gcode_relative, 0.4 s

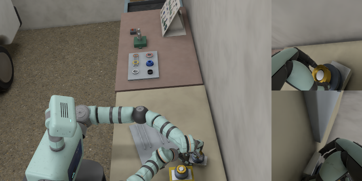R 650 198 10, 79 -7 -60, 9 100 0, 34, tips 13 8 104, 12 70 105, 6 38 53. L 683 193 64, 0 0 -100, -43 -90 0, 22, tips 13 -16 104, 12 -63 105, 5 -37 60. Base. Camera 701 -789 1383, -21 72 -66, 98 18 -12

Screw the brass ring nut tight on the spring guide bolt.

T1 G91 G1 X-0.1 Y0.3 Z0.0 A0.0 B0.0 C0.0 S18.9
T1 M100 (thumb) -0.2 -0.8 1.7
T2 G91 G1 X-0.6 Y0.5 Z-0.2 A-0.3 B0.2 C-38.8 S6.5
T2 M100 (thumb) -2.6 16.1 6.8
T2 M100 (index) -2.6 -15.4 7.5
T2 M100 (middle) 0.0 -0.1 -3.2
